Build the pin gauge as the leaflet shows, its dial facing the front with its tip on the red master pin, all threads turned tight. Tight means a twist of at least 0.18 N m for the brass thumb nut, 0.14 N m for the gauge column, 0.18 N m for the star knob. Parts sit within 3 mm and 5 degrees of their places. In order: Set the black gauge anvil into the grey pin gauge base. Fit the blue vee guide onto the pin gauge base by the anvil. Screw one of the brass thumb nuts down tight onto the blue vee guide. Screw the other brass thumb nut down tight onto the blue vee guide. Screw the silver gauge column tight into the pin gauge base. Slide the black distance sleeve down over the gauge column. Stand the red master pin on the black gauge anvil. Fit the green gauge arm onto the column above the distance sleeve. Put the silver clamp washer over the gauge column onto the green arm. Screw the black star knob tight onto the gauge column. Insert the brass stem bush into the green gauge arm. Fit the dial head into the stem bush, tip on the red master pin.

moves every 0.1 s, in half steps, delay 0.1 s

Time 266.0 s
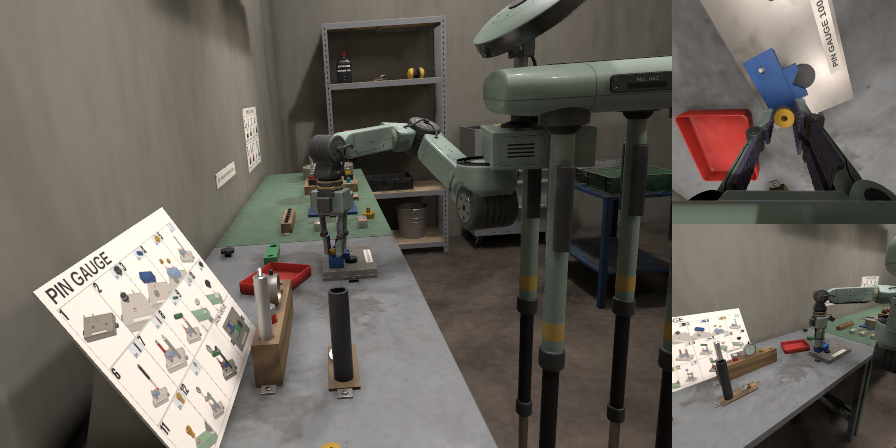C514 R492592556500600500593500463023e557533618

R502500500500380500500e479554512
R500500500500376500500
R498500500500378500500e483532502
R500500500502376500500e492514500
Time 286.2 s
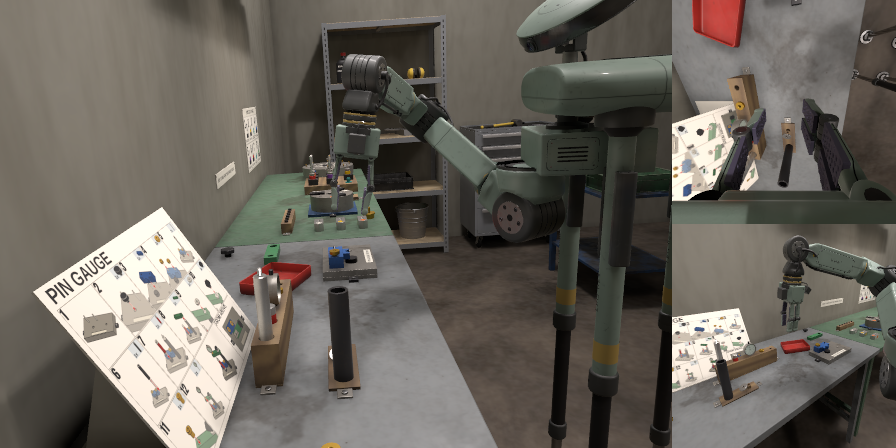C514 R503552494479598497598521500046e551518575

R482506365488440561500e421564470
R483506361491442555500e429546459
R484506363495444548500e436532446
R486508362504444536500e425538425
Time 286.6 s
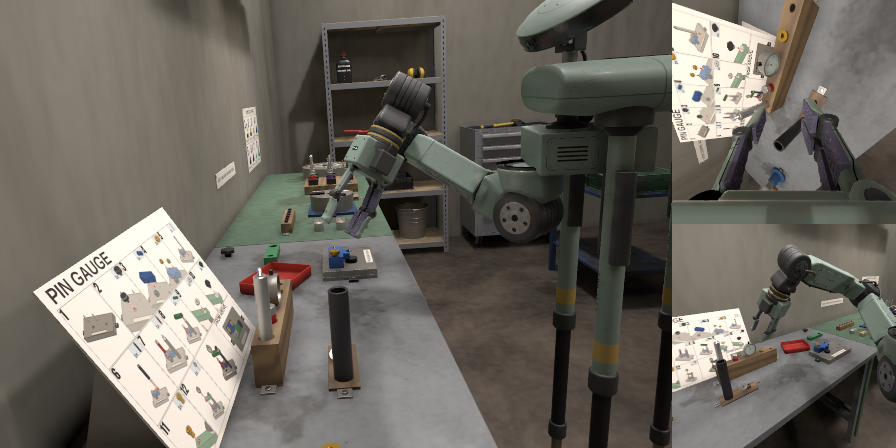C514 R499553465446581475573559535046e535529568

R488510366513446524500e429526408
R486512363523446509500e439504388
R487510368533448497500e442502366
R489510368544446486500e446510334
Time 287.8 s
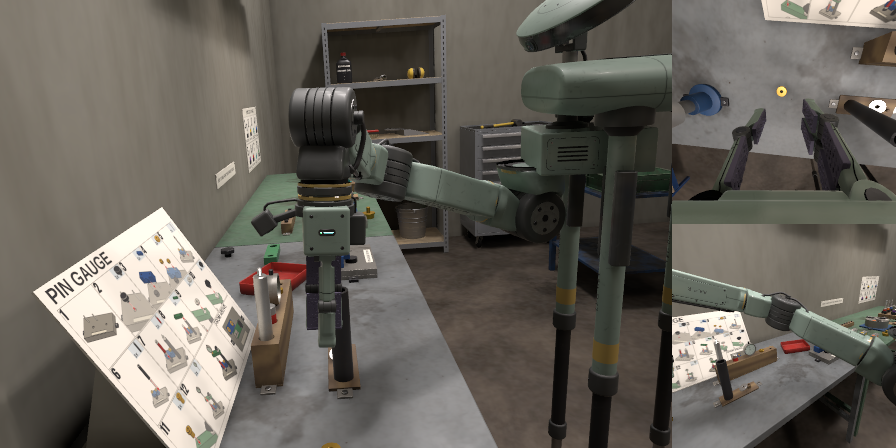C514 R492569392496600494486505599046e520537478

R496618491505474497500
R497598497500486500500
R498570500
R500540500
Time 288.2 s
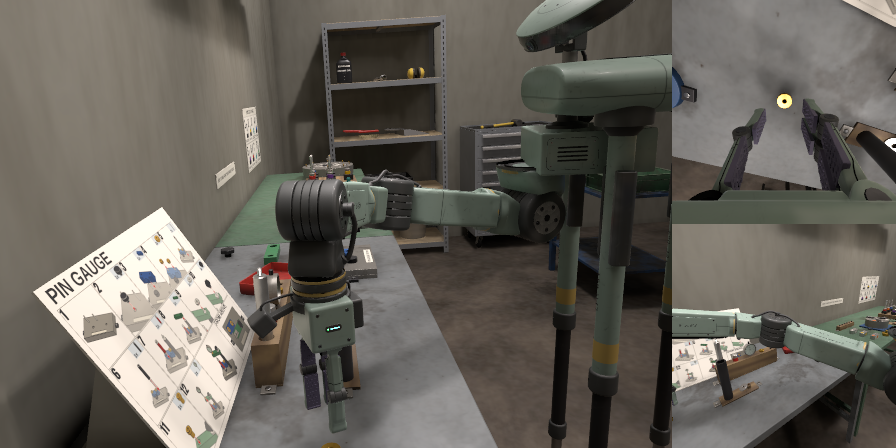C514 R492594388500600500465500594046e518549473

R500520500
hold
R500502500
hold
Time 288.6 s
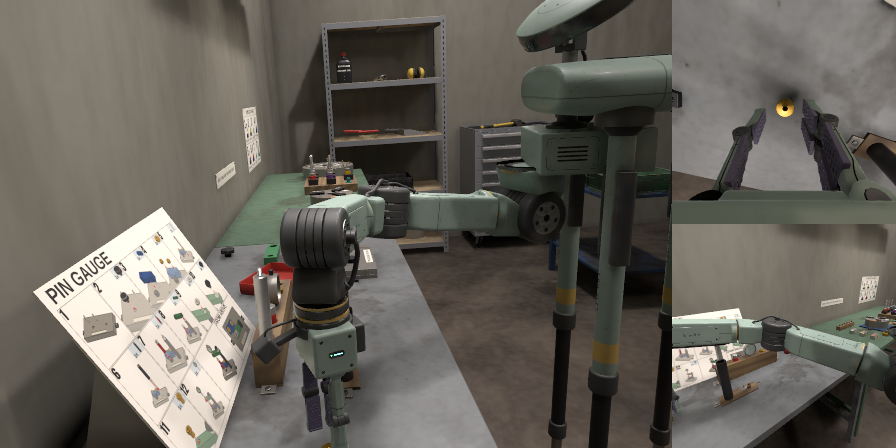C514 R492599388500600500464500593046e517551474

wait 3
R496514501
R493528503
R496532501
R500524500
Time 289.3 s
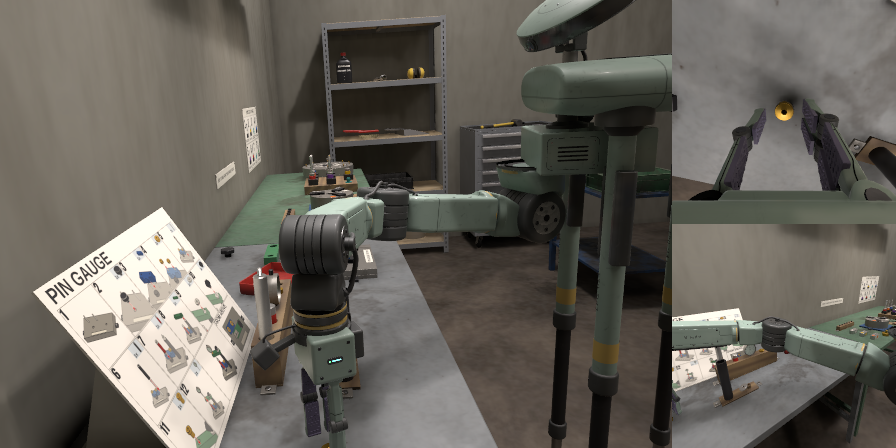C514 R491602389500600500465500594046e517553475

R502514500
hold
hold
R500500500500500500468
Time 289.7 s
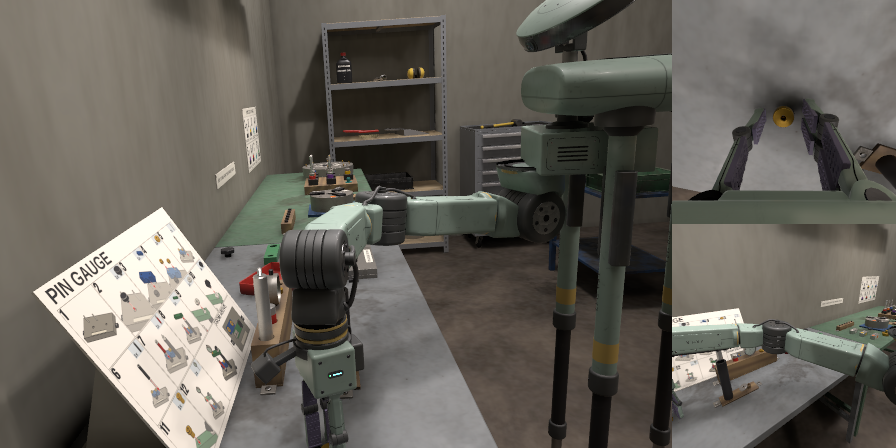C514 R491606389500600500465500594046e516555475

hold
hold
hold
hold
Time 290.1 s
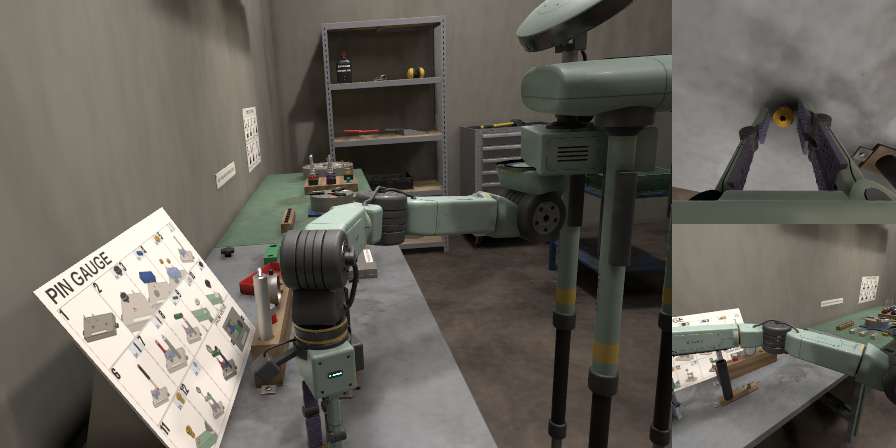C514 R491606389500600500465500594031e516555475

hold
hold
hold
hold
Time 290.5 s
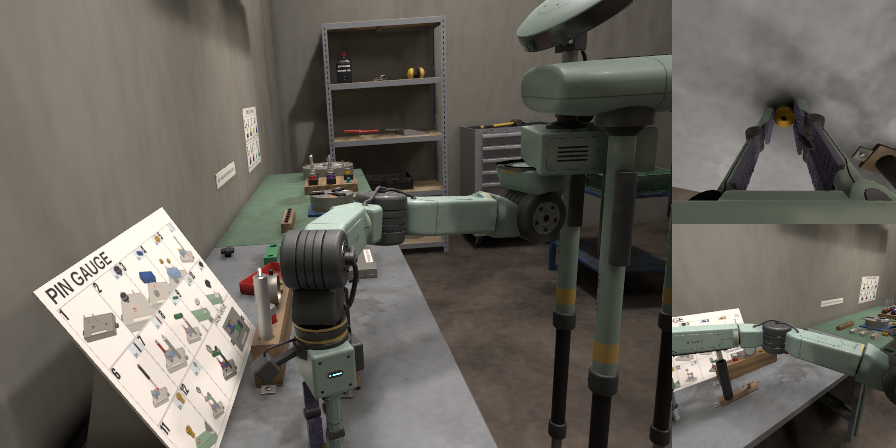C514 R491606389500600500465500594024e516555475

hold
R500478502
R502458509500498500500
R511450533500494500500
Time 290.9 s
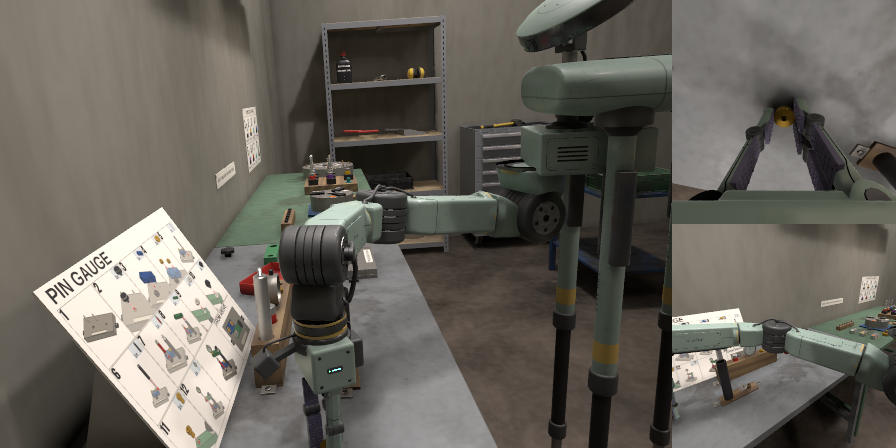C514 R491603389500600500464500593024e516554475

R524458559500488500500
R552474578500478500500
R583486587500466498500
R598492590502452498500
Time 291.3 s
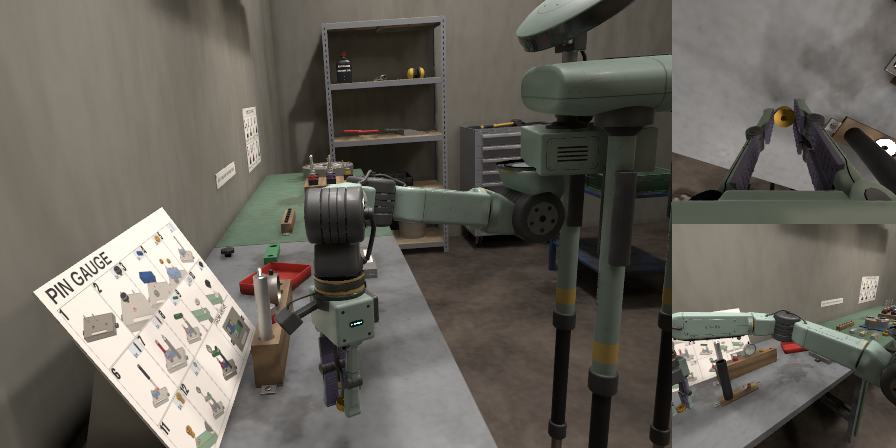C514 R500596402499600499453500588024e512549488

R598494592502444498500
R587492602502440498500
R574490615503438497500e500478609
R558490624503438497500e507480614
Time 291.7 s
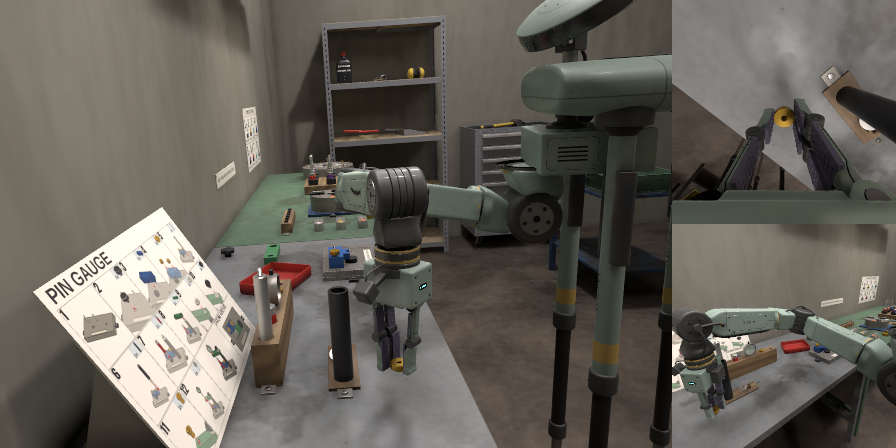C514 R519594422498600499422499562024e509548508

R544490629503438497500
R532490630502438498500e522496626
R526490637502436498500e535494633
R520488638502436498500e552488639
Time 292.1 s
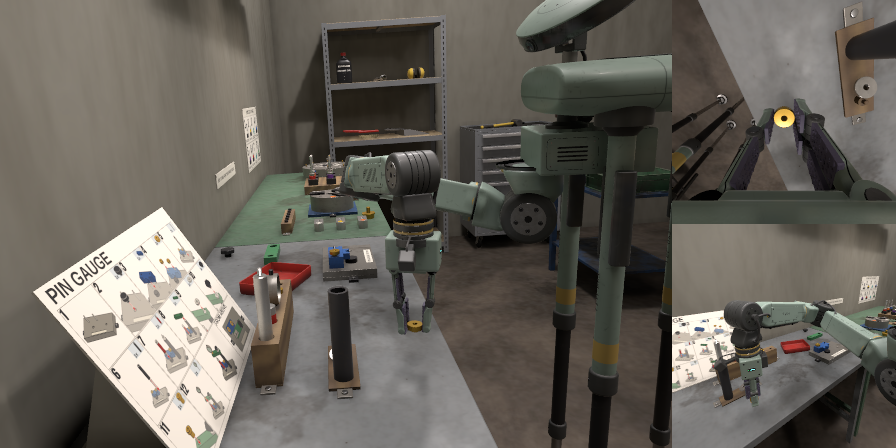C514 R527592449499600499402499522024e512546534

R512490636502436498500e565496638
R506490635502438498500e580496633
R503488638502436498500e600496638
R498488635502438498500e617492627
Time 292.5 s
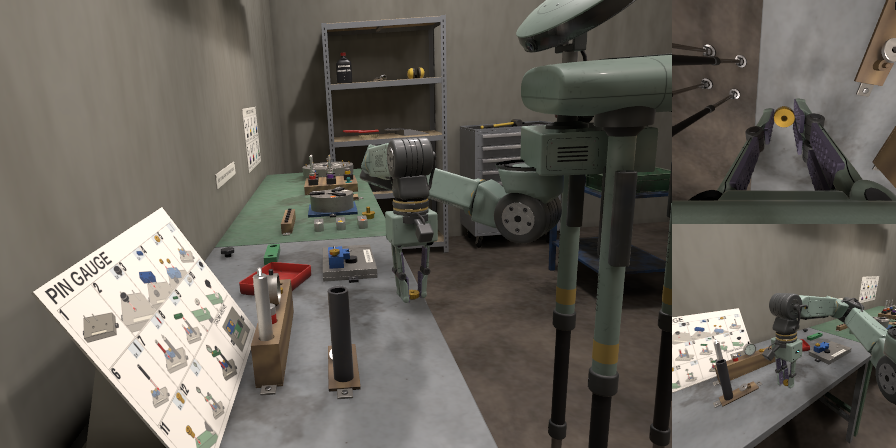C514 R530589478499600499403499477024e525545564

R494490636502438498500e633492617
R487490639502436498500e643496602
R481488637502436500500e647492583
R473488635502436500500e642486561
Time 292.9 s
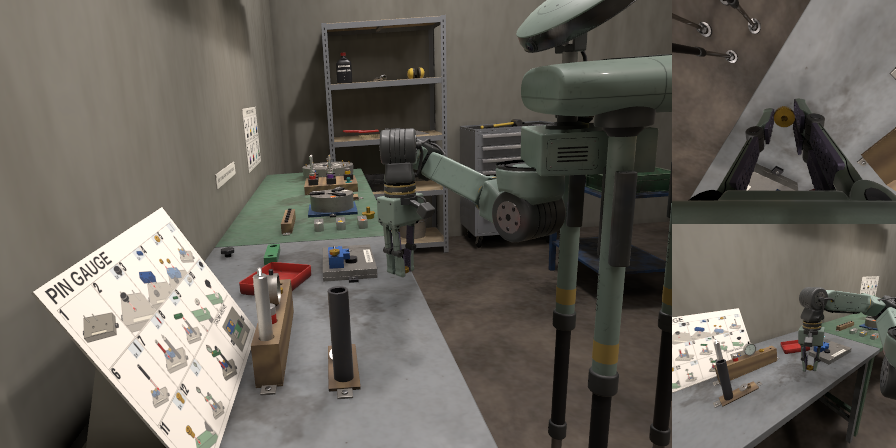C514 R528587507500600499423500436024e552545589

R466488632502438500500e626484541
R454488629502438500500e601484523
R443490622502438500500e572480510
R427490615502438500500e528496504
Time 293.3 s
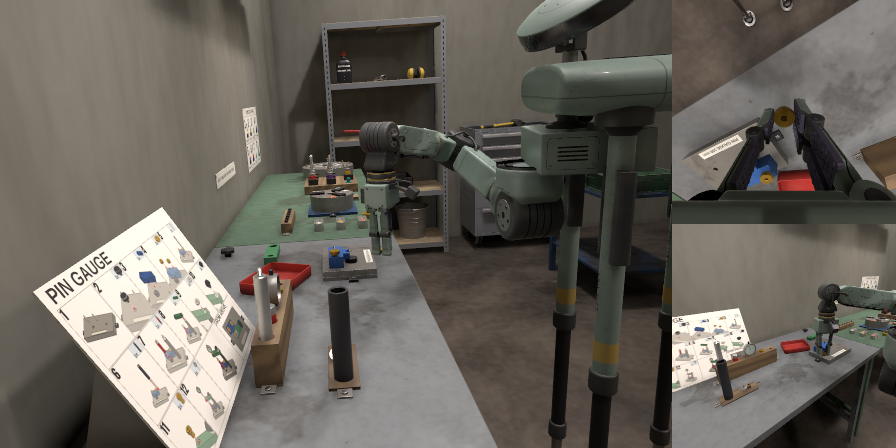C514 R520585534500600499459499409024e579542599

R410492605502442500500e498490498
R398494596502450502500e471492491
R400492588503460503500e457504492
R419498586503472503500e462514495
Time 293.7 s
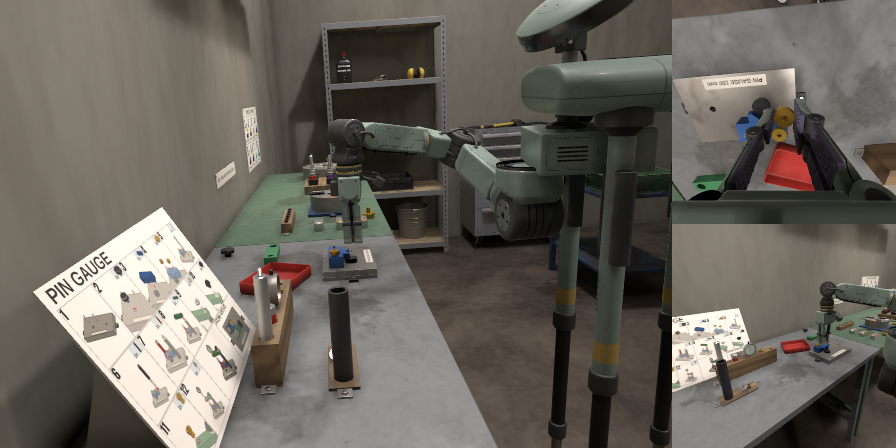C514 R502583555501600499497499400024e580541598

R445506580502486502500e484514500
R470516559502494502500
R487524532
R495524513
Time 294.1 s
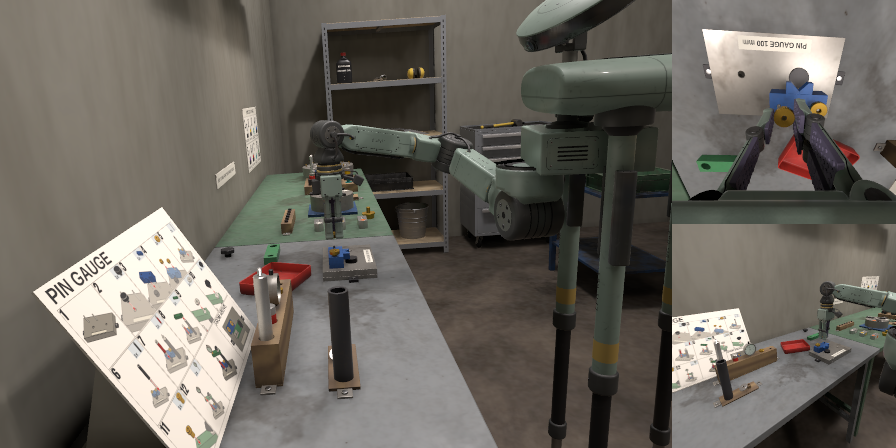C514 R492585569500600500507500400024e575544598

R499514504
hold
hold
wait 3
R500508502
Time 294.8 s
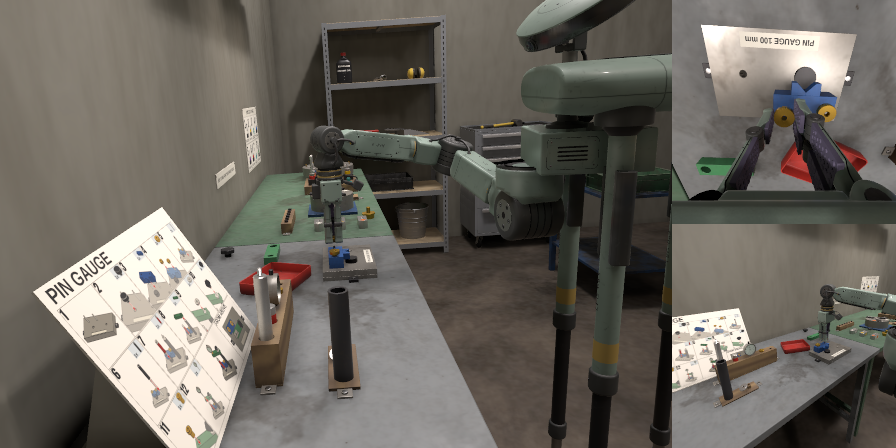C514 R492587570500600500507500400024e576545599

R500518502
R500520500
R500516500
R500508500
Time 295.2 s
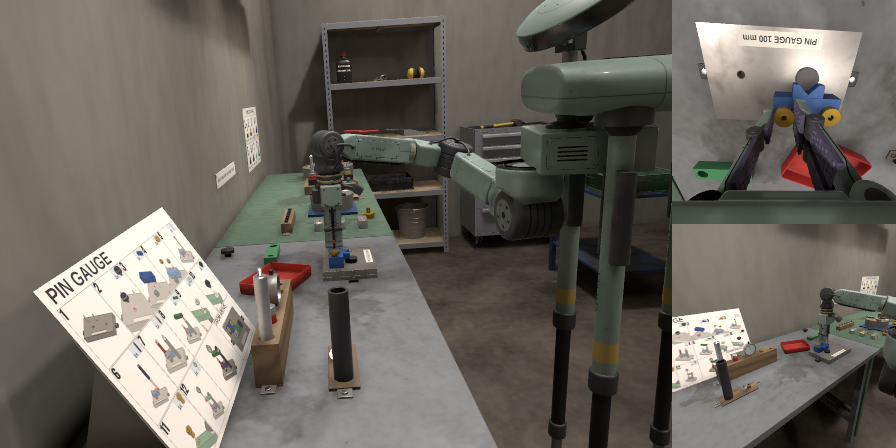C514 R492591571500600500507500400024e576547599

R498504500
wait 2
R498504500498548500500
R498504500498596500500
R498504500500618500500
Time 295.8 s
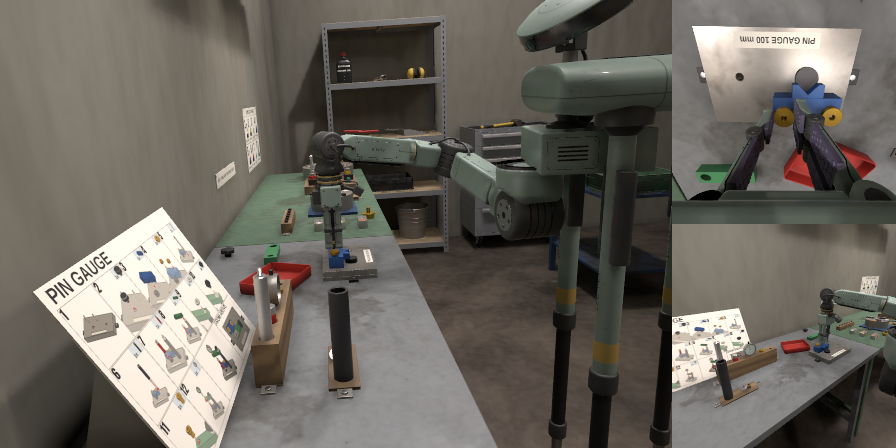C514 R492591571500600500494500400024e576547599

R498504500500622500500
R498504500500622500500
R498504500500624500500
R498504500500620500500e509462490
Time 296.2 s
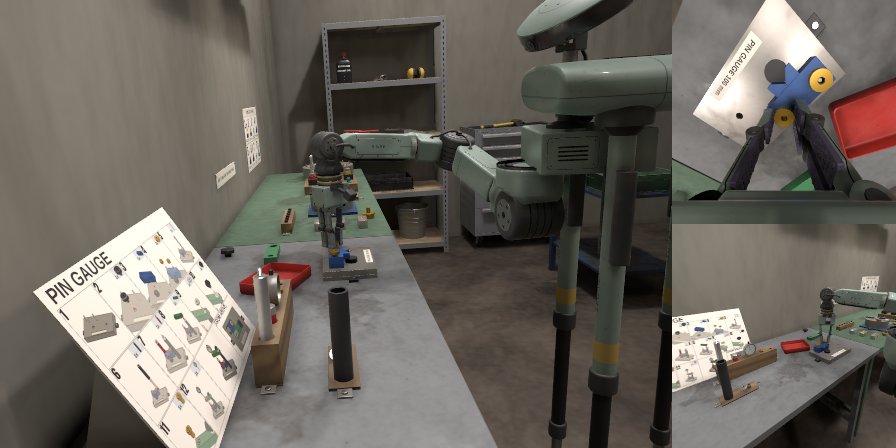C514 R492591571500600500420500439024e577541598

R498504500500618500500
R498504500500622500500e501492496
R498504500500622500500
R498504500500622500500e500506502
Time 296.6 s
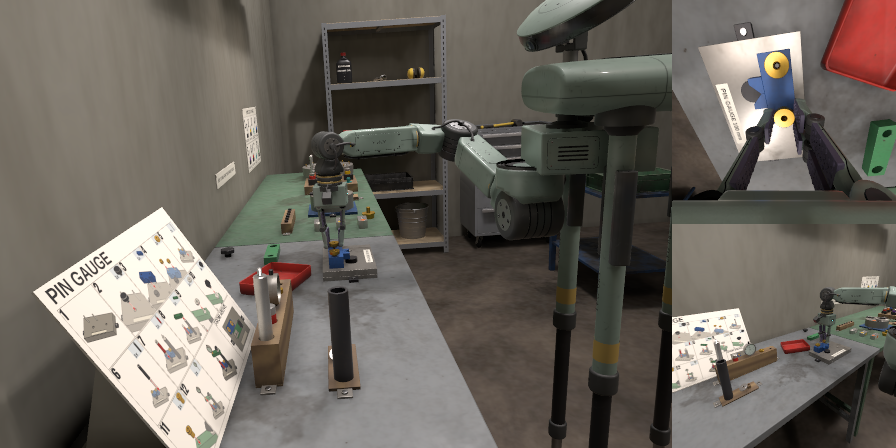C514 R492591571500600500402500522024e578535596

R498504500500620500500e500504502
R498504500500622500500e500504502
R498504500500620500500e500504502
R498504502500620500500e500500500
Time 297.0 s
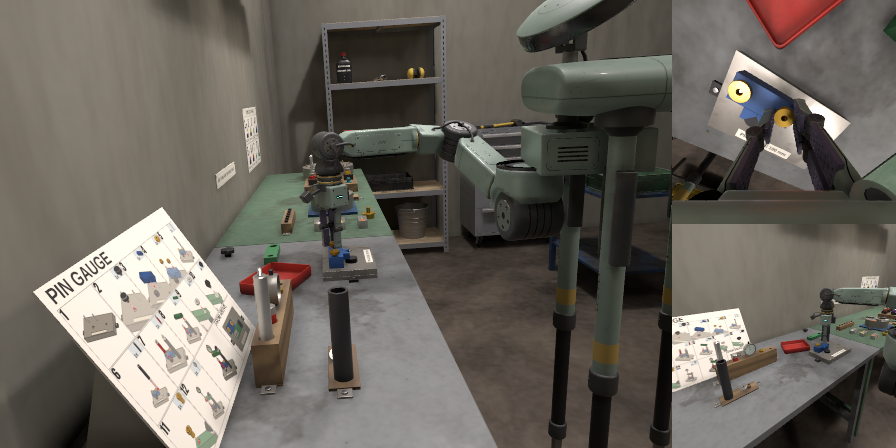C514 R492591570500600500455500589024e578535596

R498504502500620500500e498506502
R498504502500620500500
R498504500500624500500e500500500
R498504500500620500500e500506502
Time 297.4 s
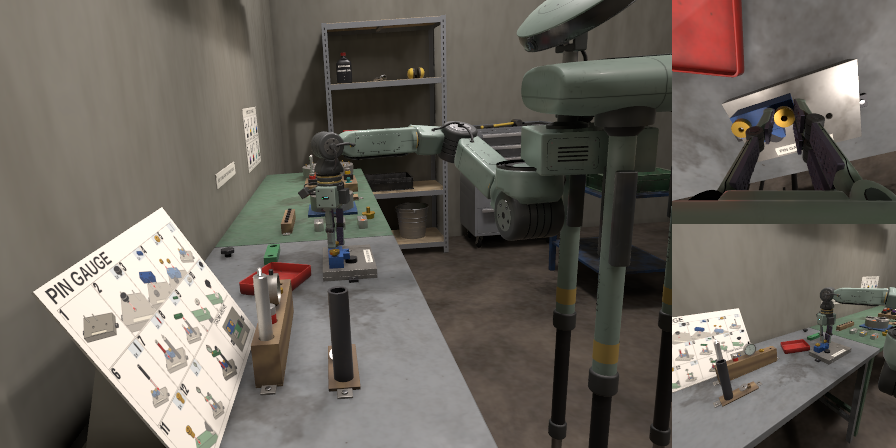C514 R492591570500600500540500592024e578535596

R498504500500620500500e500500500
R498504500500620500500e500504502
R498504500500622500500
R498504500500622500500e500506502
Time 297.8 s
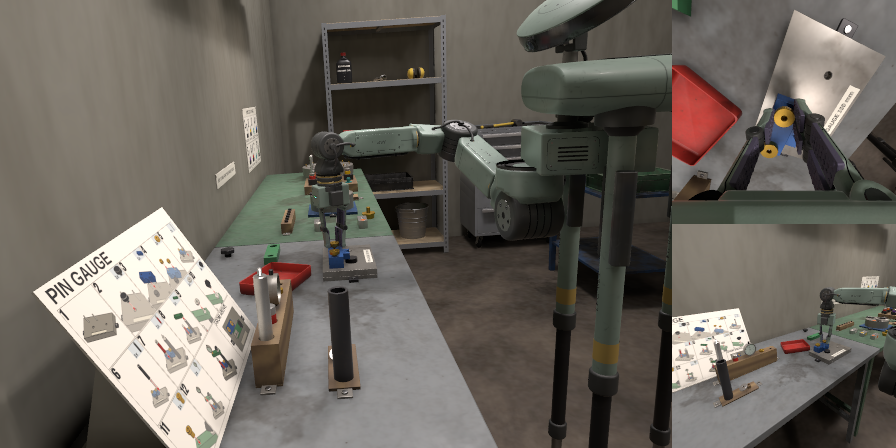C514 R492591571500600500596500528024e578535596

R498504500500624500500e500506502
R498504500500620500500
R498504500500612500500
R498504500500574500500
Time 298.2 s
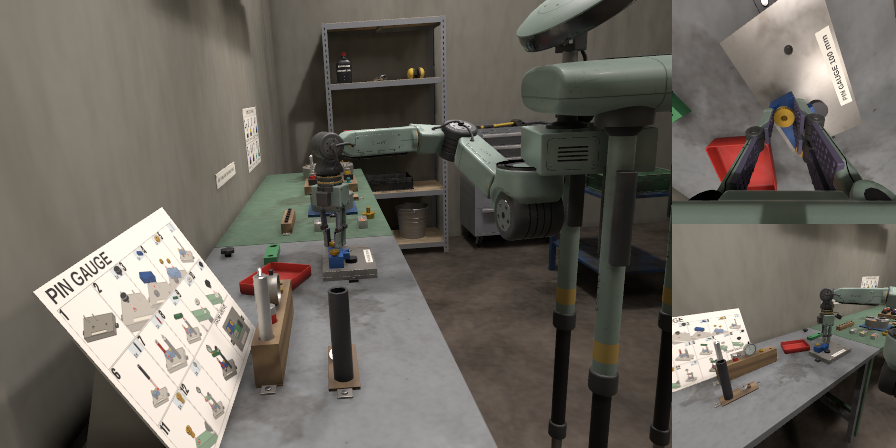C514 R492591571500600500583500445024e578534596

R498504500500528500500
hold
hold
R498504500500450500517
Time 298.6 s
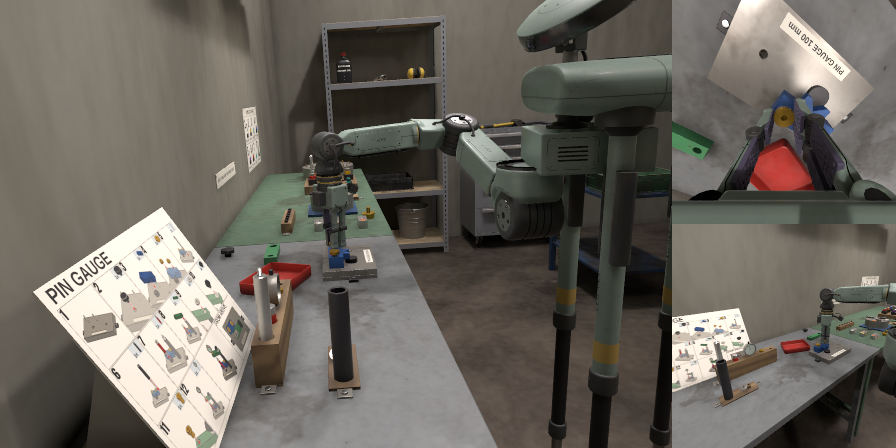C514 R492591571500600500561500421024e579531594

R498504500500400500500
R498502500500378500500
R500500500500380500500e495540513
R500498500500378500500
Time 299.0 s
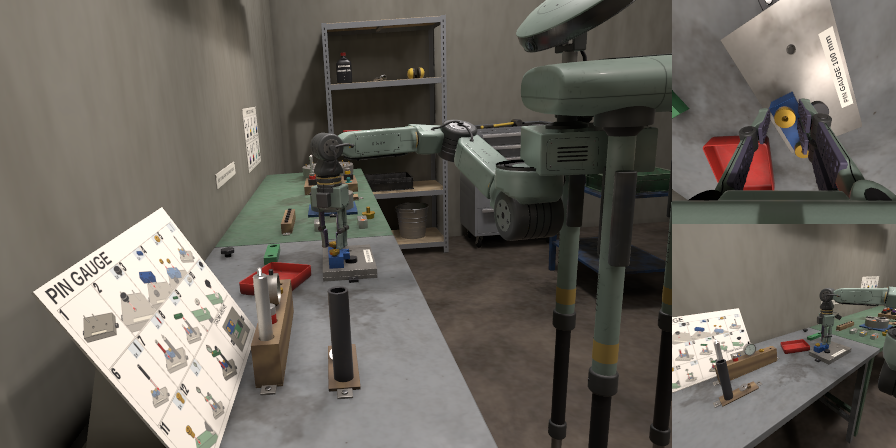C514 R492592571500600500594500467039e578535596

R500500500500378500500
R500500500500376500500
R500500500500378500500
R500500500500376500500
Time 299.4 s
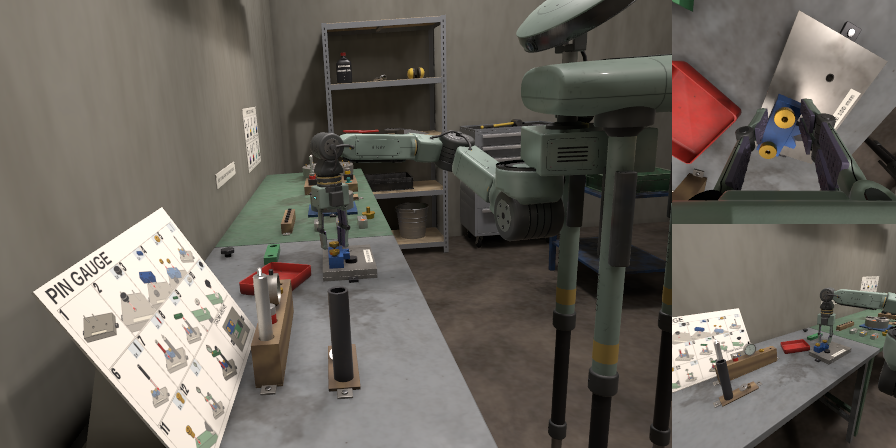C514 R492592571500600500585500552041e577543598

R500500500500376500500e500506502
R500500500500378500500
R502500500500378500500
R500500500500378500500e502494498
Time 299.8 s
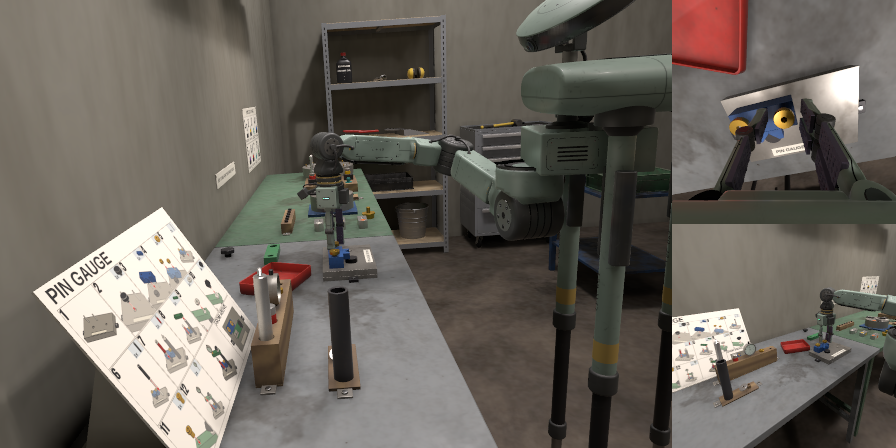C514 R492591571500600500511500599041e576546599

R500500500500380500500
R500498500500378500500e500506502
R500500500500380500500e502490498
R500500500500378500500
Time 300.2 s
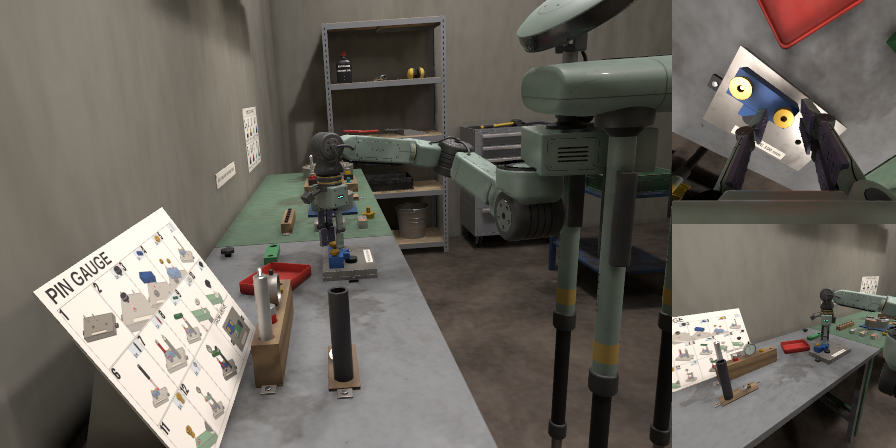C514 R492591571500600500430500571041e576547599

R502500498500378500500
R500500500500378500500e502498500
R498500500500376500500e504490499
R500498500500378500500
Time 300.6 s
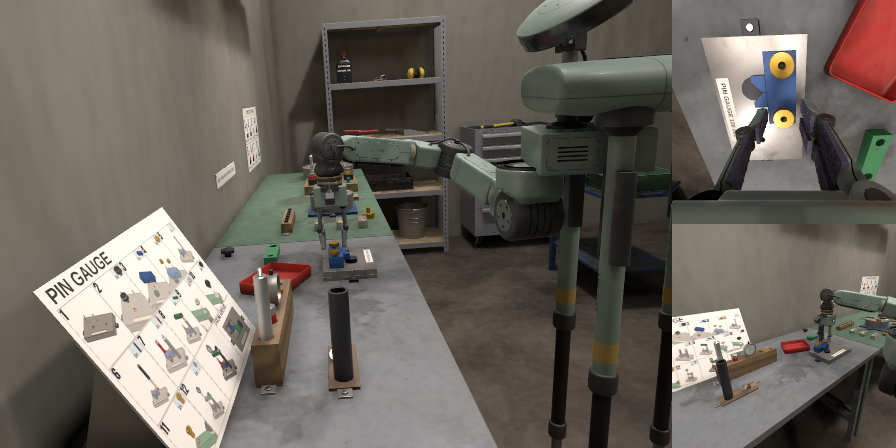C514 R492592571500600500401500489041e576546599

R500500500500380500473e502494498
R500500500500376500500
R500498500500394500500e502506502
R500500500500476500500
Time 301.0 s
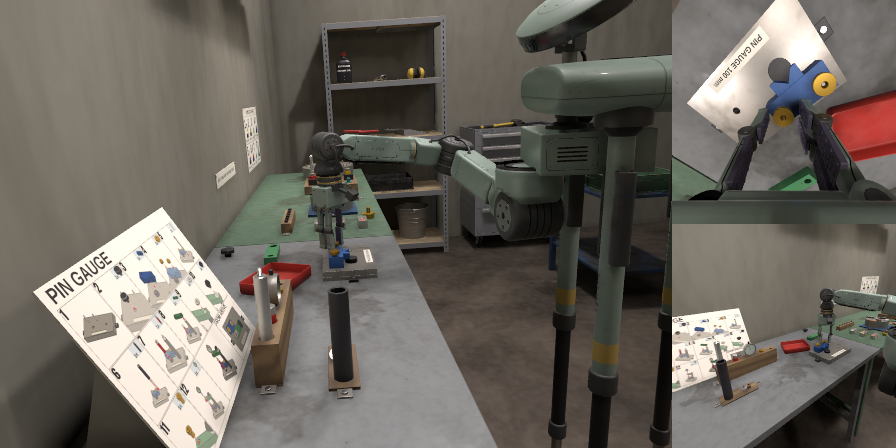C514 R492591570500600500446500416034e576546599

R498502500500566500500
R498500500500614500500
R498500500500624500500
R498500500500624500500
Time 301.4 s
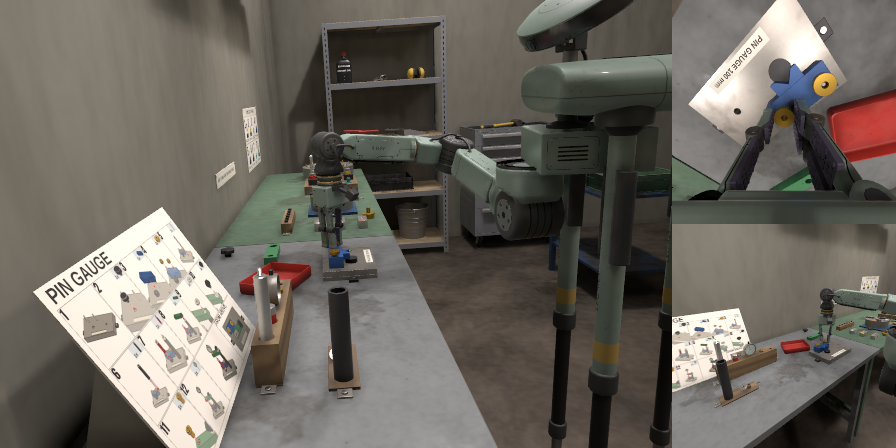C514 R492591571500600500428500431024e577543598

R498500500500622500500
R498500500500626500500e507460487
R498500500500626500500e504476493
R498500500500624500500e500494498
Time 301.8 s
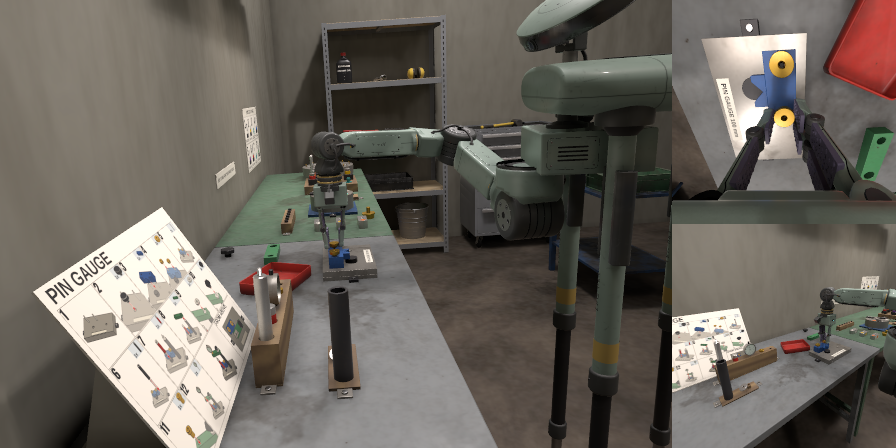C514 R492591571500600500401500514024e578537597

R498500500500622500500e500496498
R498500500500622500500e498502500
R498500500500622500500
R498500500500620500500e498504502
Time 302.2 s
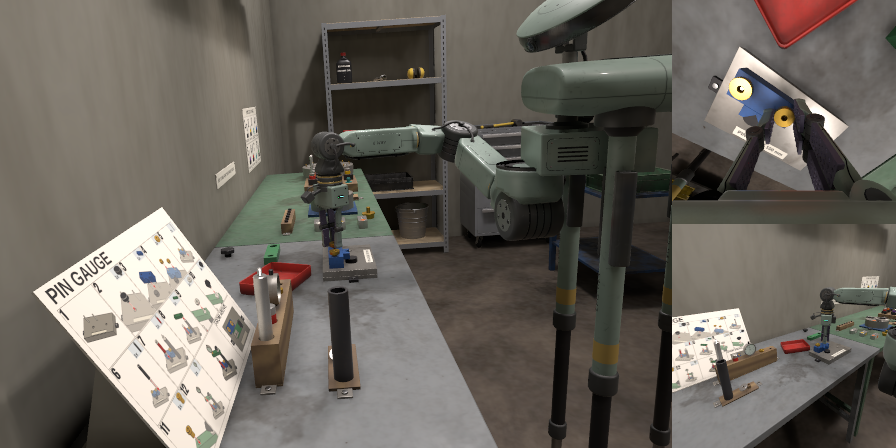C514 R492591571500600500450500587024e578536596

R498500500500624500500
R498500500500624500500e498506502
R498500500500624500500e498504502
R498500500500624500500e498500500
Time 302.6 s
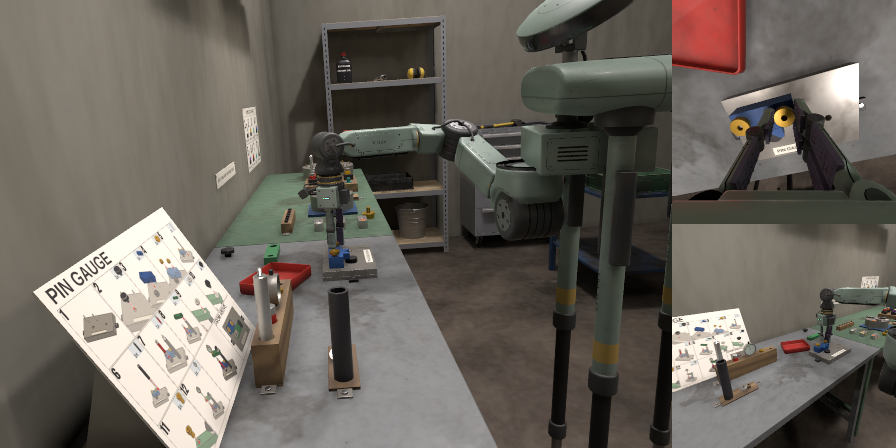C514 R492591570500600500535500594024e578535596

R498500500500622500500e500500500
R498500500500624500500e500496498
R498500500500622500500e500504502
R500500500500622500500
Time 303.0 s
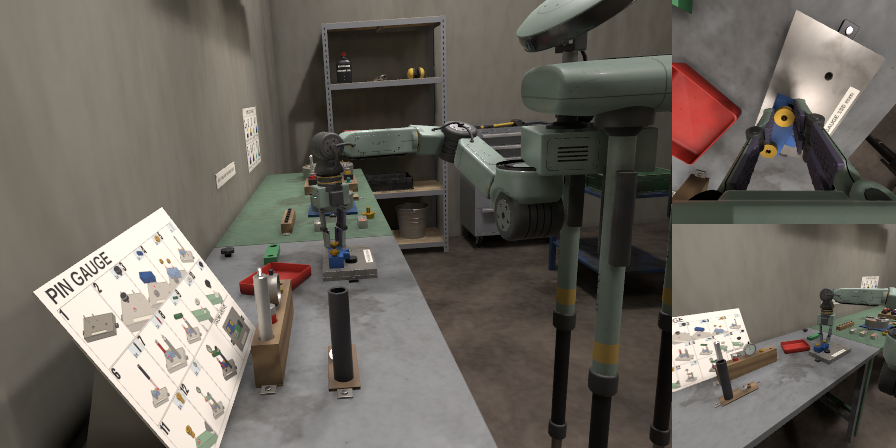C514 R492591570500600500595500530024e578535596

R500500500500622500500e500504502
R500500500500622500500e500502500
R498500500500616500500
R498500500500574500500
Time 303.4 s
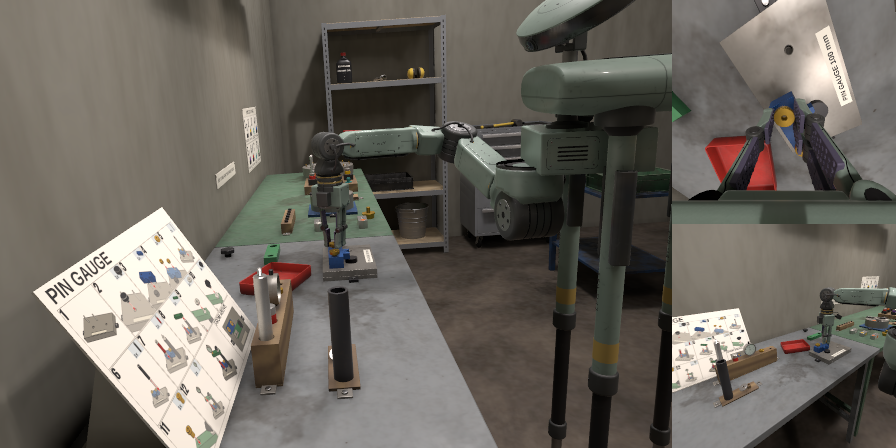C514 R492591571500600500583500444024e578535596

hold
hold
hold
R500500500500450500517
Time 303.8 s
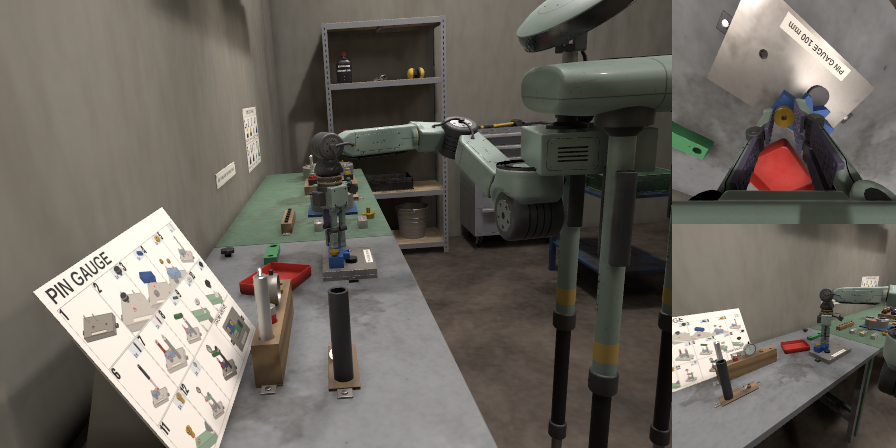C514 R492591571500600500561500421024e579533595

R500500500500400500500
R500500500500376500500
R500500500500376500500e493542513
R500502498500378500500
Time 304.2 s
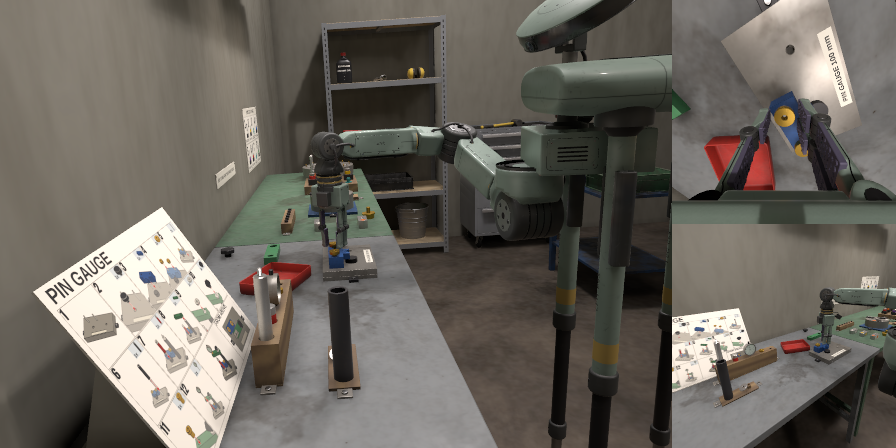C514 R492591571500600500594500466038e578537597

R500502500500380500500
R500500500500376500500
R500500500500378500500
R500500500500376500500e498500500
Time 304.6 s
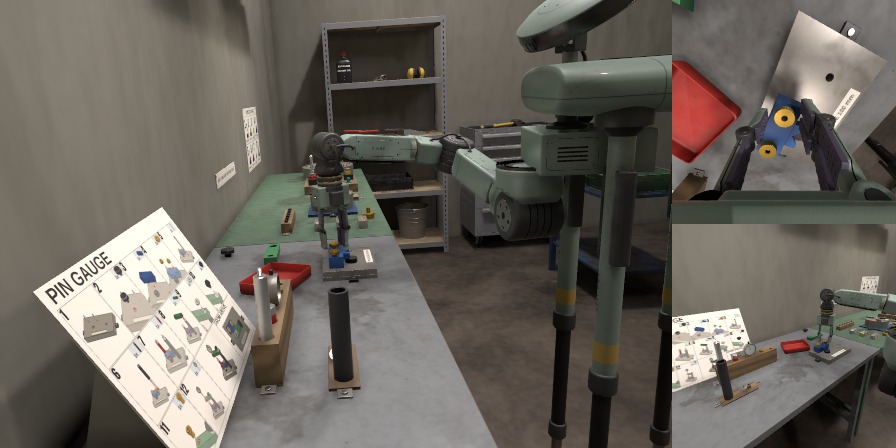C514 R492591570500600500586500552041e577545599

R500500500500378500500
R500500500500380500500
R500502500500376500500e500498500
R500500500500378500500
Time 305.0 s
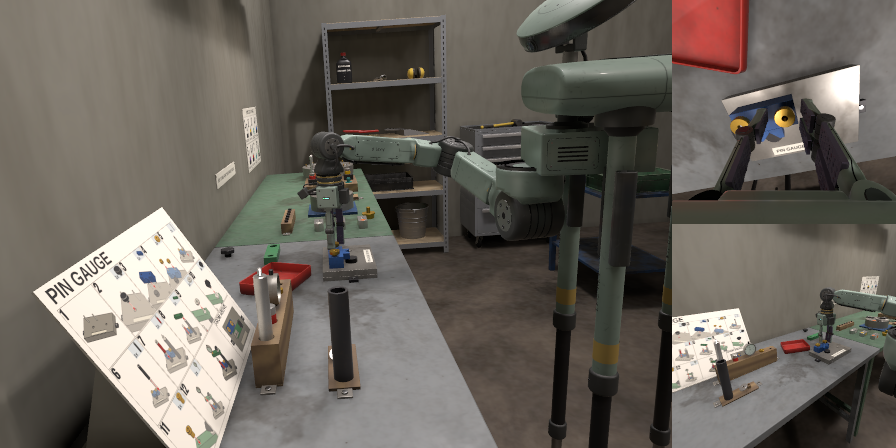C514 R492591570500600500512500599041e576547599

R500498500500376500500e500500500
R500500500500378500500e502492498
R500500500500378500500
R502500500500380502500
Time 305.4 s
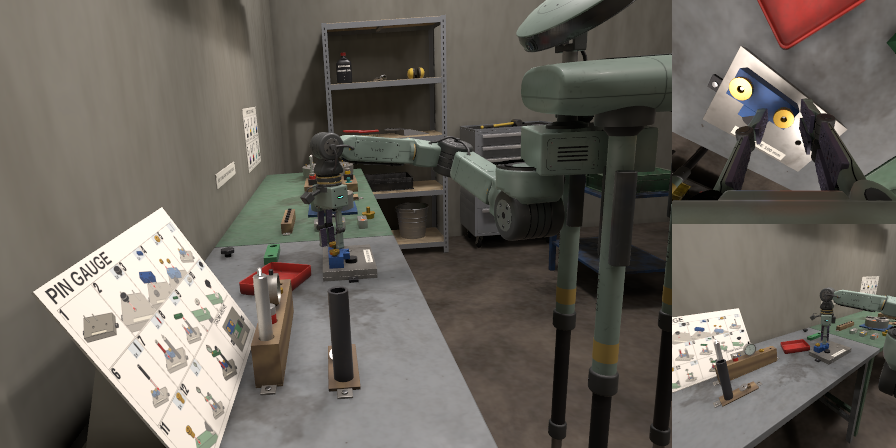C514 R492592570500600500429501571041e576546599

R500502500500376502500e502494498
R500500500500376500500
R500498500502378500500e494502499
R500500500500380500500e500492498
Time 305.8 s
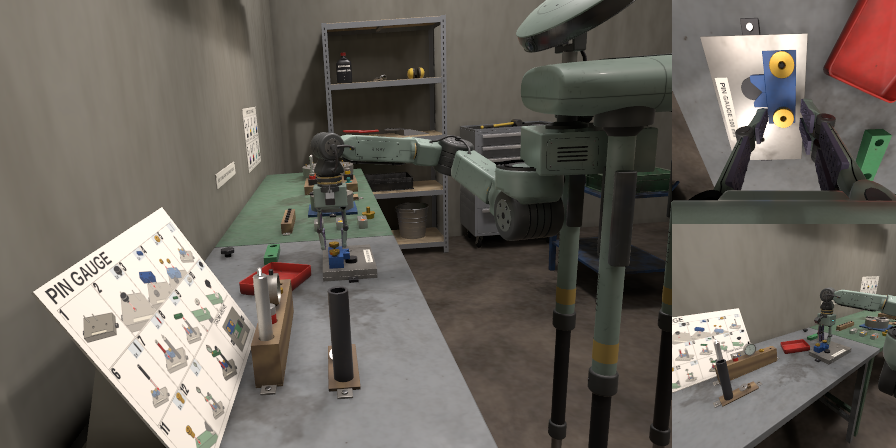C514 R492591570500600500401500489041e576546599

R500500500500380500473
R500498500500376500500
R500502500500392500500e498508502
R500502500500478500500e508466494
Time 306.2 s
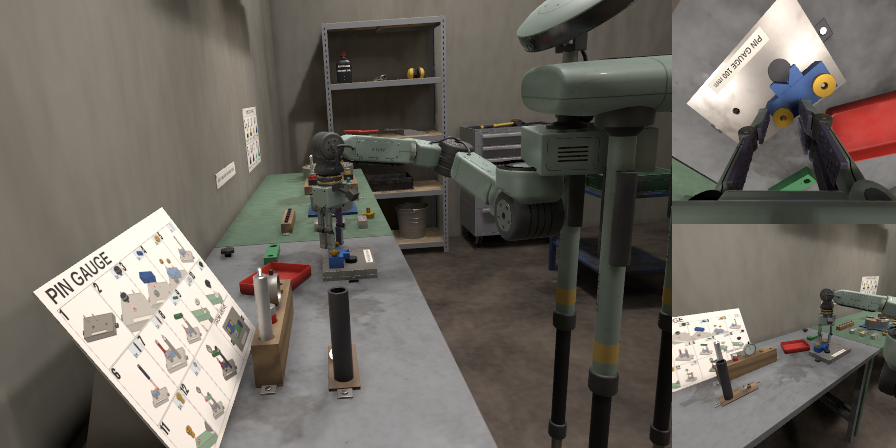C514 R492591570500600500446500416033e576547599

R498500500500566500500
R498500500500612500500
R498500500500620500500e505478495
R498500500500624500500
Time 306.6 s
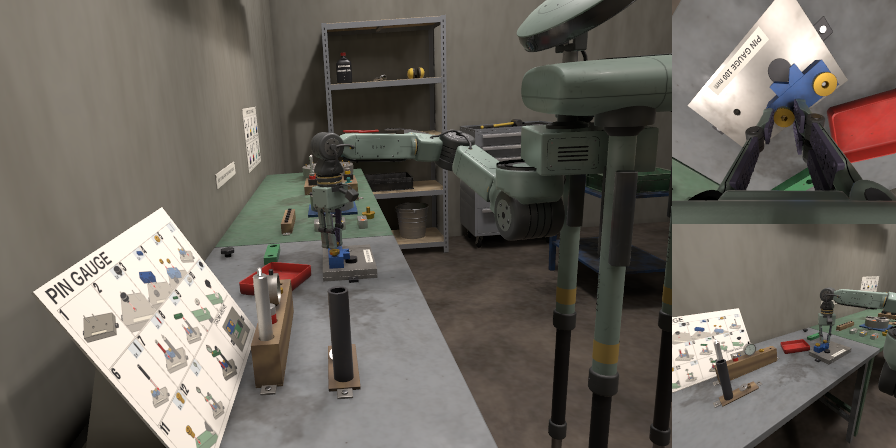C514 R492592571500600500427500431024e577541598

R498500498500624500500
R498500500500624500500
R498500500500622500500e502480492
R498500500500622500500e498508502
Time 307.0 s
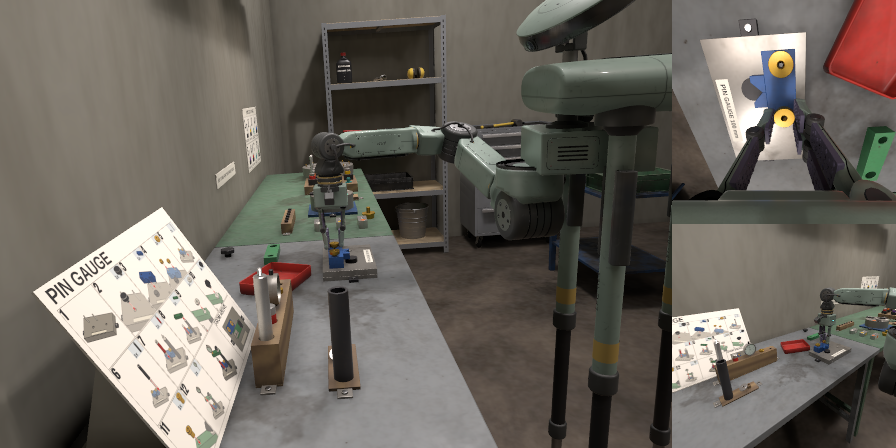C514 R492592571500600500401500515023e578535596

R498500500500622500500
R498500500500624500500e498506502
R498500500500624500500e498504502
R498500500500624500500e498504502
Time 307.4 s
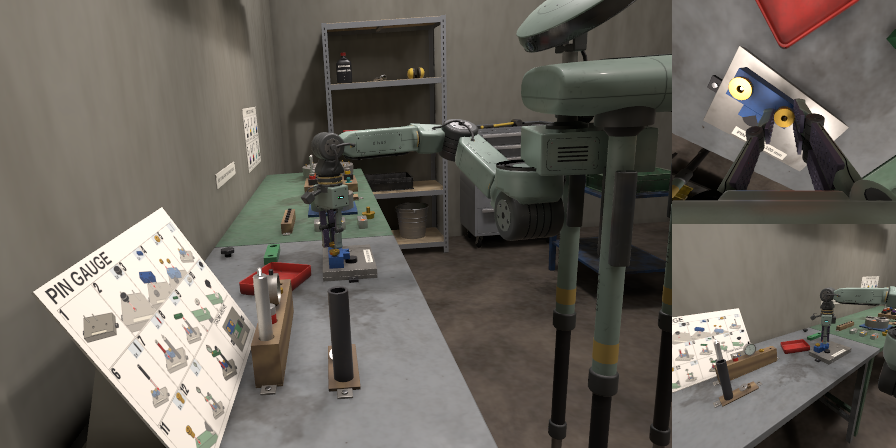C514 R492592571500600500449500586023e579535596

R498500500500622500500e498500500
R498500500500622500500e498496498
R498500500500624500500e498504502
R498500500500624500500
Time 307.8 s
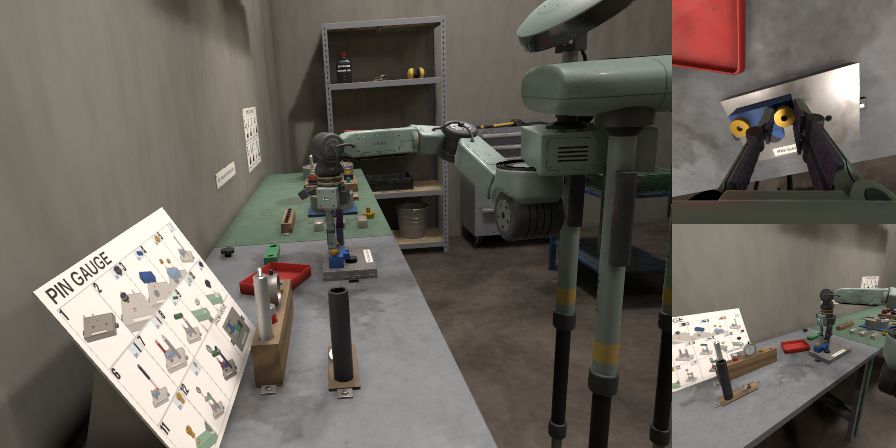C514 R492592570500600500536500593023e579535596

R498500500500624500500e498504502
R498500500500622500500e500502500
R498500500500624500500e500502500
R500500500500620500500e500502500
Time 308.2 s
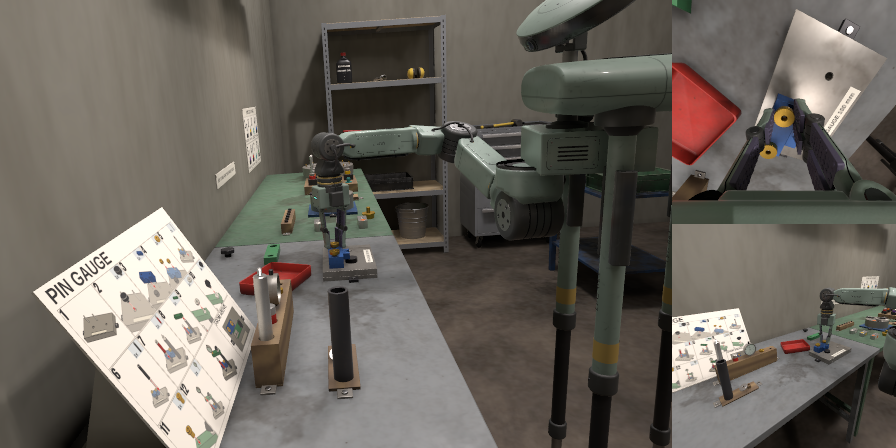C514 R492592570500600500596500529023e578535596

R500500500500624500500
R500500500500624500500e504478493
R500500500500614500500e500498500
R500500500500572500500
